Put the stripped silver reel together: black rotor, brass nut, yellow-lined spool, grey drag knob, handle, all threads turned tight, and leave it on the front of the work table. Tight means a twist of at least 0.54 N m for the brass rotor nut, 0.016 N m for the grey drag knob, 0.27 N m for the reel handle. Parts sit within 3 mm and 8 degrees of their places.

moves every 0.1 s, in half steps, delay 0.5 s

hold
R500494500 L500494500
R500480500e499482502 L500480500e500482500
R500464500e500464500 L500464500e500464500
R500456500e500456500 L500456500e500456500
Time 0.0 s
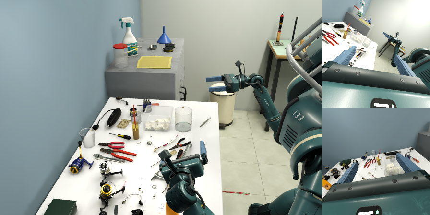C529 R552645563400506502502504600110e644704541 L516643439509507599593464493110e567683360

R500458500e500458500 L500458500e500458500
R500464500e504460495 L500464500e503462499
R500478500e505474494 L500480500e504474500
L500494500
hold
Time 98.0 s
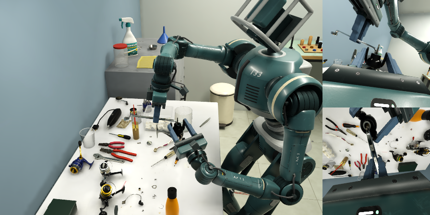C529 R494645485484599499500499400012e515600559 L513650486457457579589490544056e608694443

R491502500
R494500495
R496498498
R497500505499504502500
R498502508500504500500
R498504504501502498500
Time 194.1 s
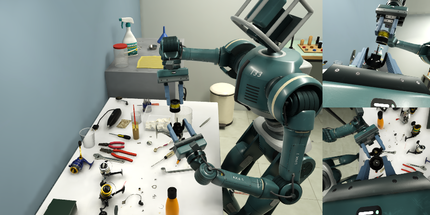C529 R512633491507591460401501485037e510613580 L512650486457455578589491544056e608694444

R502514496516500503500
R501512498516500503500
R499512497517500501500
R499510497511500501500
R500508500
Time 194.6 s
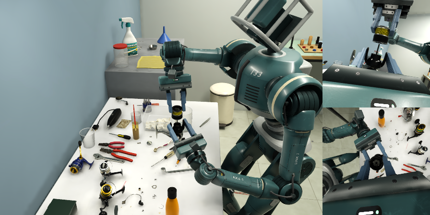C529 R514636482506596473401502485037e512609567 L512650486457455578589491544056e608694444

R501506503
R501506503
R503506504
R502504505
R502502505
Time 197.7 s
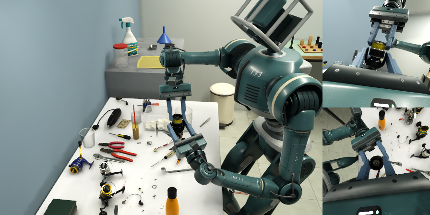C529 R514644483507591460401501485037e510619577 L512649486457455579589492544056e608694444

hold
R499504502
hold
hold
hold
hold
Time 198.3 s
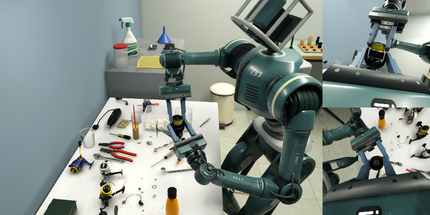C529 R514645483507591460401501485037e510619577 L512650486457455579589492544056e608694444

hold
R500504500
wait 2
R499502502
R499500502500500500513
hold
R500498500
R502492501
R501484503
R499470506
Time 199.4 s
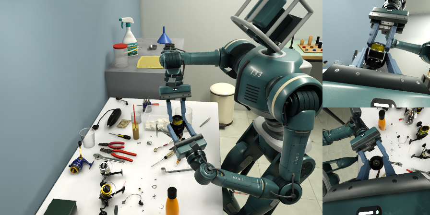C529 R514645483507591459401501485040e510619577 L512649486457455579589492544056e608694444

R497460512502500501468
R490470526504498502500
R481488544504494502500 L500500500499498502500
R471520566507490503500
R462550584510488507500
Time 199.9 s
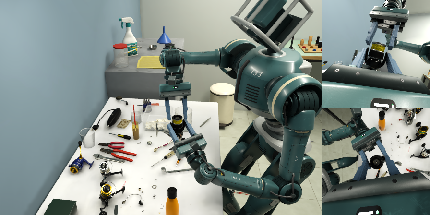C529 R514641484507591459401501485050e510617577 L512649486457455579589492544056e608694444

R459570591512486508500 L500498500499500502500
R458574593513486506500
R456576592514486507500
R455578589514484507500
R454584587514482507500
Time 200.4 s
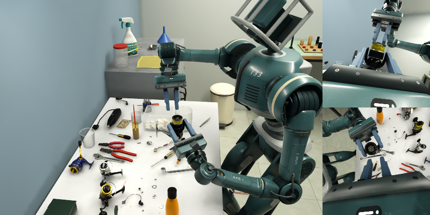C529 R507642499506593465402498479018e510618588 L512650486457455578589493545056e608694445

R454588582516482508500
R453592575519482507500
R455594567519480507500e510516520
R456596559519478507500
R461590550517480506500
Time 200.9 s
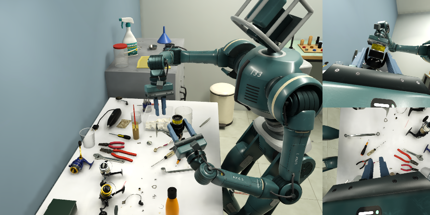C529 R495664524504597478407496464018e515627606 L512649486457455579589494545056e608694445

R470570535513484504500
R482544520510490503500
R491520509
R496506503
hold
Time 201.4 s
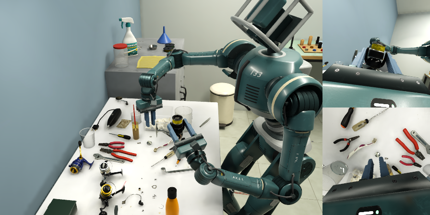C529 R483690542501600496415498447018e518633611 L512649486457455579589494545056e608694444

hold
hold
hold
hold
R503506499
R503514499
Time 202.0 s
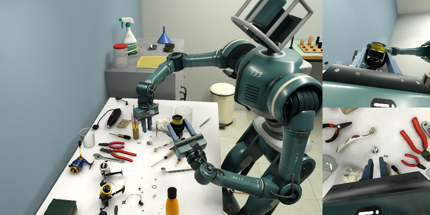C529 R480696545500600500418500443018e518635610 L512649486457455579589494545056e608694444

R504528497
R504538495
R505540494
R506540496
R504536497
R503530499
R500520500
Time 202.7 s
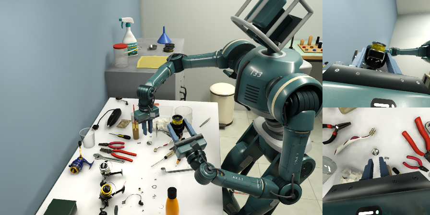C529 R481702544500600500418500443018e518638609 L512649486457455579589494545056e608694444

R500512500
R500506500
hold
hold
hold
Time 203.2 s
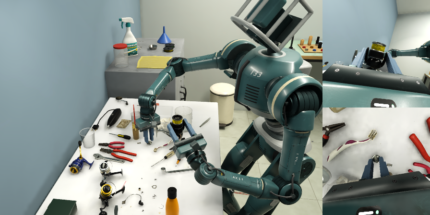C529 R482711543500600500418500443018e518641608 L512649486457455579589494545056e608694444

R500504500
R500508500
R500510500
R500500500
hold
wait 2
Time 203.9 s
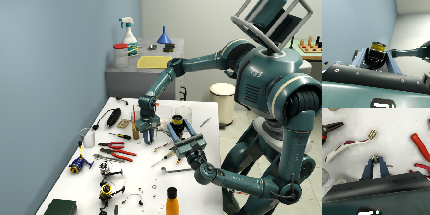C529 R482712543500600500418500443018e518642607 L512649486457455579589494545056e608694444

hold
hold
R500498500500500500482
hold
hold
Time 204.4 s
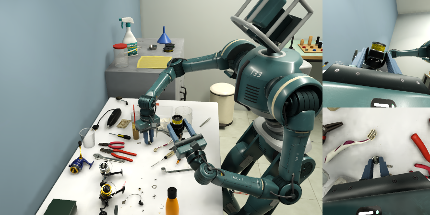C529 R482712543500600500418500443018e518642608 L512649486457455579589494545056e608694444

hold
hold
hold
hold
R500486500
R500470500
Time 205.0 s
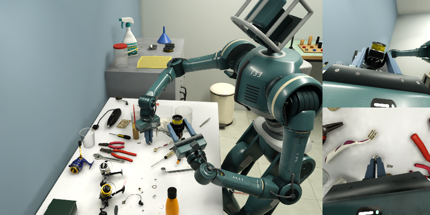C529 R482712543500600500418500443005e518642608 L512649486457455579589494545056e608694444

R503446499500496500500
R504426495500488500500
R508408493500472500500
R512396488501458498500
R518390482501446498500
R523386475500436500500
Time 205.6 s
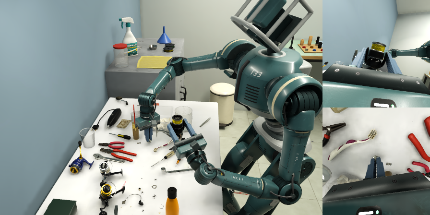C529 R482705543500600500419500442004e518639609 L512649486457455579589494545056e608694444

R525388470500432500500
R527392462500430500500
R530398452501428498500
R532404442501426498500e488432450
R533416431500426500500e492426443
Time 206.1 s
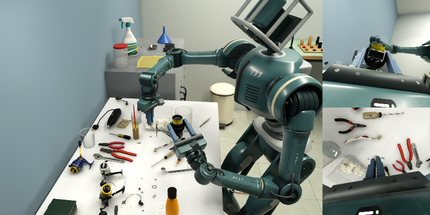C529 R486676539499600500450500413004e516627608 L512649486457455579589494545056e608694445

R537424422500426500500e497428432
R540436413498426499500e502430421
R541446404498426499500e506442412
R542456398500428500500
R543466396500432500500
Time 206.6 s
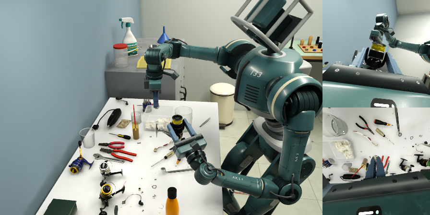C529 R495649525499600500518500402004e512610596 L512649486457455579589494545056e608694445

R540476402498438499500
R536484411497444501500
R526498431497458501500
R516512457500474500500
R507518481500488500500
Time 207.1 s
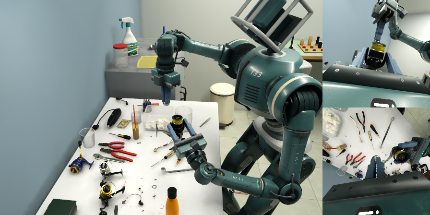C529 R506634498500600501577500436004e514597570 L512649486457455579589494545056e608694445

R502518496
hold
hold
R500500500
hold
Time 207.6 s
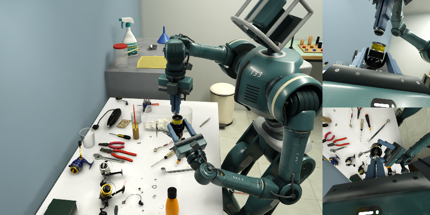C529 R512635482500600500594500465004e518598554 L512649486457455579589494545056e608694445

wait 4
R506508512490500506500
R511514523483500512500
R510510520480500510500
R505506507481500507500
R502508501489500504500
R500508500
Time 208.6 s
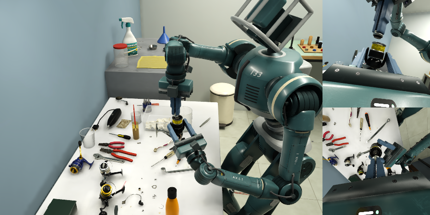C529 R512636482499600499594500465004e516599557 L512649486457455579589494545056e608694445

R498506499
R496506498
R496506498
R495506497
R495504496
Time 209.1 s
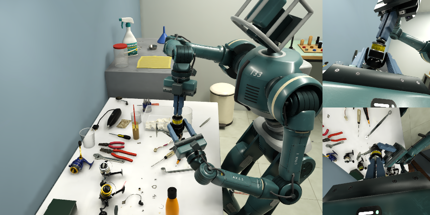C529 R514639485492598485594502465004e513601567 L512649486457455579589494545056e608694444

R498504495
R503502495
R504502495
R504502495505500498500
R504504497513500495500
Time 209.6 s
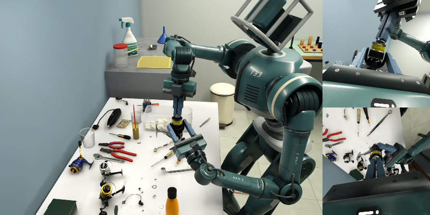C529 R514640485492599485594502465005e513602566 L512650486457456579589493545056e608694444

R501504498516500494500
R500502500516498494500
R499502502513498495500
R500504500509500495500
R500504500
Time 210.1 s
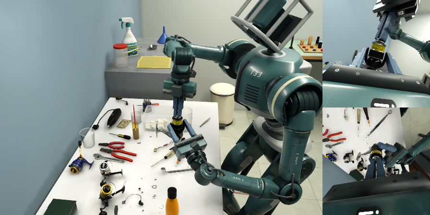C529 R514640484493599489593503465004e514601563 L512650485457455578589494545056e608694445

R500504500503500499500
hold
hold
R502494501492500503500
R502488501482500505500
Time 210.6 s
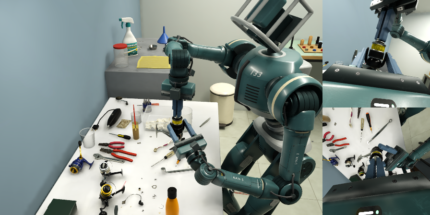C529 R514640484497600500594503465004e516600558 L512650486457455578589493545056e608694445

R501492503477500507500
R500500504480500506500
R501504503488500503500
R499506502
R500506500
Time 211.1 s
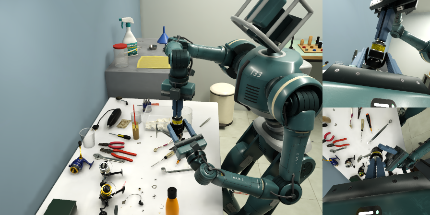C529 R514639485496600497594503465004e515600561 L512649486457455579589494545056e607694444

R498506499
R496506498
R496506498
R497504496
R497504496501500503500
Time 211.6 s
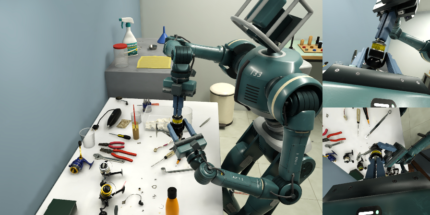C529 R514640485492598484594502465004e513602567 L512649486458456579589494545056e608694444

R500504496
R503504495
R504504497505500498500
R502504496513500495500
R500506500516500494500
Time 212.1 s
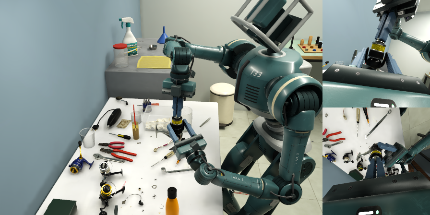C529 R513640484493599485594501465004e513602566 L512650486457456579589494545056e608694444

R499506502516500494500
R499504502514500493500
R500504500511500496500
hold
R500506500503500499500
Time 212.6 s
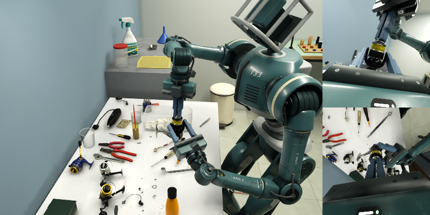C529 R514640484494599492594503465004e515601562 L512650485457455578589493545056e608694445

hold
hold
R500496500492500503500
R502488501481500507500
R503490504479500508500
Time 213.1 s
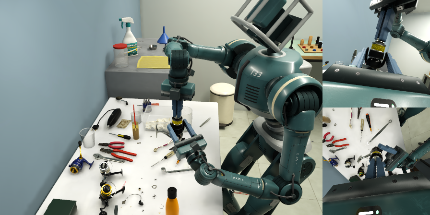C529 R514640484498600500594502465004e516600558 L512650486457456579589493545056e608694444

R505498504480500506500e491500538
R504504502487500505500
R502506501
R501508498
R499508497
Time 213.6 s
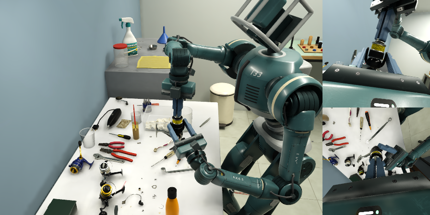C529 R514639485494600492594502465004e514600564 L512649486458455579589494545056e607694444

R499506497
R497506496
hold
R500504496
R503504495
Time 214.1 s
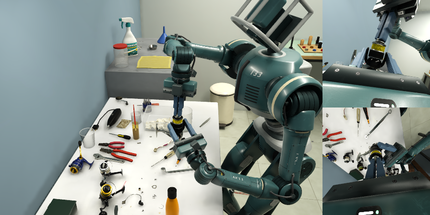C529 R514640485492598484594502465004e514601567 L512650486458456579589495545056e608694444

R505504494502500501500
R504506495507500499500
R504506497512498494500
R503506499515498492500
R500506500517500493500
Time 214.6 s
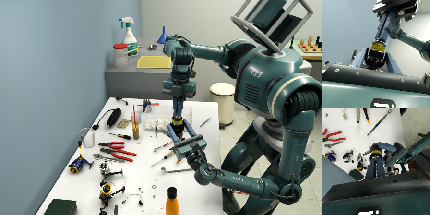C529 R514640484492599485594502465004e514601566 L512650485457456579589494545056e608694444

R500506500514500493500
R502504501511500496500
R502504501
R500506500503500499500
R500506500
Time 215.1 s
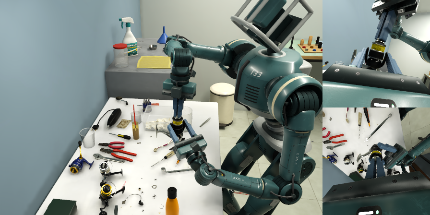C529 R514640484495600494594503465004e515600560 L512650485457455578589493545056e608694445

hold
hold
hold
hold
hold
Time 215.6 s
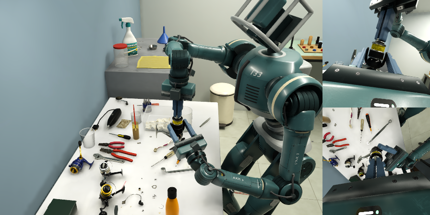C529 R514640484497600500594503465004e516599558 L512650486457455579589493545056e608694445

R500504500500548500500
R499502502502598501500
R499502502502614501500
R500502500502616501500
R500504500502618501500
R500504500502618501500e507482499
R500504500502618501500
R502502501502618501500
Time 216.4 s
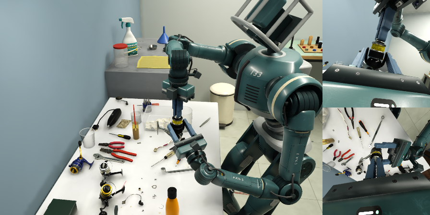C529 R514640484498600502560503420004e517598557 L512650486457455579589494545056e608694444

R502502501502618501500
R502502501502618501500
R502502501502616501500
R500504500502616501500e506482505
R500504500502618501500
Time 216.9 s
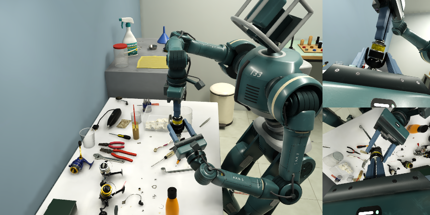C529 R514640485501600503455504411004e518594557 L512650486457455578589493545056e608694445

R502502501502616501500
R502502501502616501500
R501502498502616501500e513472504
R501502498502614501500
R501502498502614501500
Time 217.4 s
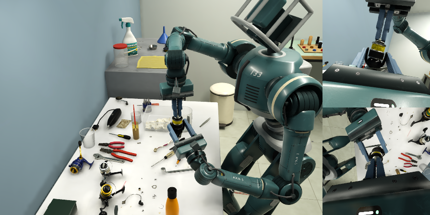C529 R514640485503600502400503502004e520589559 L512650486457455579589493545056e608694445

R500502500502616501500
R500502500502616501500
R501502498502616501500
R501502498502616501500e529466490
R500502500502616501500
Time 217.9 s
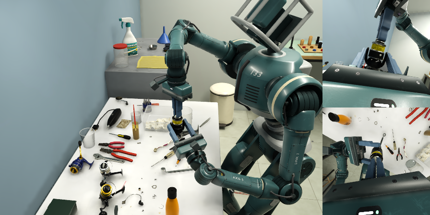C529 R514640485503600498456503590004e523582560 L512650486457455579589494545056e608694445

R500502500502616501500
R500502500504616502500
R500502500504608500500
R501502498501568498500
R500502500500524500500
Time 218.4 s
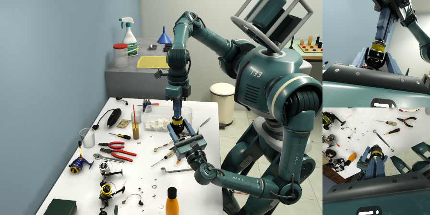C529 R514640484500600497561503579004e530573559 L512650486457455578589493545056e608694445

R500502500
hold
R500502500500498500536
R500500500500496500500
R500498500501494498500
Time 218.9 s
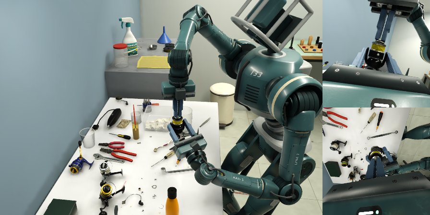C529 R514640484498600499599502517004e535569555 L512650486457456579589493545056e608694444

R500498500501494498500
R500496500500492500500
R502498501501482498500
R501500503503464495500
R499500502502432496500
R500500500499402497500
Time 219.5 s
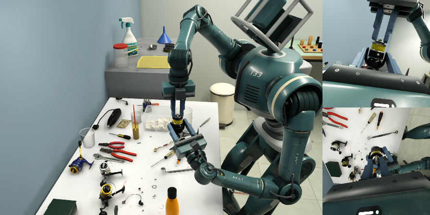C529 R514640484498600499598502519029e535569555 L512649486457455579589494545056e608694444

R500500500499388497500
R500500500500386500500
R500500500500386500500
R500500500498386499500
R500500500498386499500e484520506
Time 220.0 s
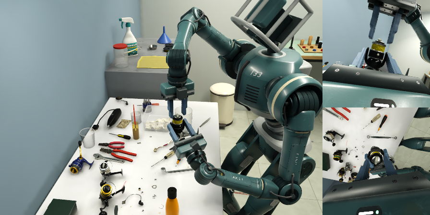C529 R514640485501600500582499557040e530573557 L512649486457455579589494545056e608694444

R500500500498384499500
R502500501498386499500
R500500500498386499500
R500500500500386500500
R500500500501386498500
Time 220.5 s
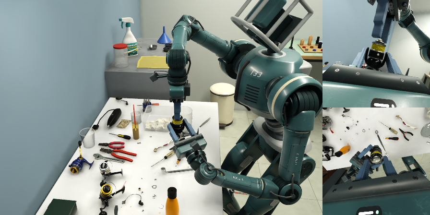C529 R514640484501600501488500599040e525580558 L512649486457455579589494545056e608694444

R500500500499384497500e492518498
R500502500498386499500
R502500501498386499500
R500500500498384499500
R500500500500386500500
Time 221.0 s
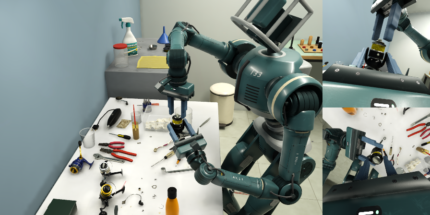C529 R514640485500600501406500535040e520587559 L512649486457455579589494545056e608694445

R500500500500384500500
R500500500499386497500
R500500500499386497500
R500502500500386500500e496510498
R501502498498384499500
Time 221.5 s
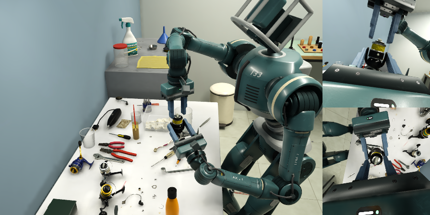C529 R514640485500600501426501432040e518593559 L512649486457455579589494545056e608694444

R500502500498386499500
R500502500498388499460
R500502500500386500500
R502500501500392500500
R500500500500434500500
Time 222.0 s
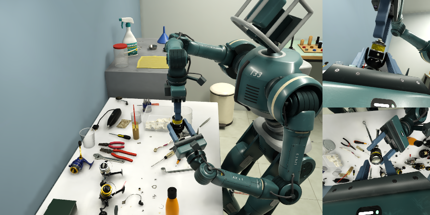C529 R514640485500600501527501404040e517597558 L512649486457455579589494545056e608694445

R503502499501478498500
hold
R500500500500500500500
R500500500
R500500500500508500500
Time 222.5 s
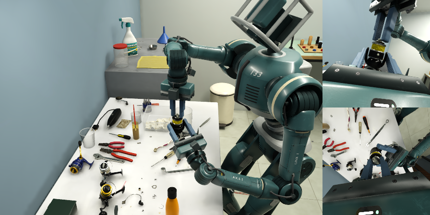C529 R514640485500600500596500472013e516601558 L512649486457455579589494545056e608694445

R500502500500546500500
R500502500500588500500
R500502500502606501500e505484504
R502502501502608501500
R502502501502608501500
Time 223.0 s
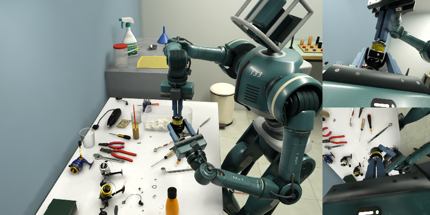C529 R514640485500600500597500475005e516601558 L512649486457455579589494545056e608694445

R500502500502610501500
R500502500502612501500
R500502500502608501500
R502502501502608501500
R502502501502610501500e508478502
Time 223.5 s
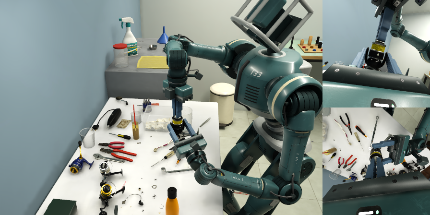C529 R514640484500600500545500411005e517597559 L512650486457455579589494545056e608694445

R500502500502610501500
R500502500502608501500
R500502500502610501500
R502502501502610501500
R502502501500610500500
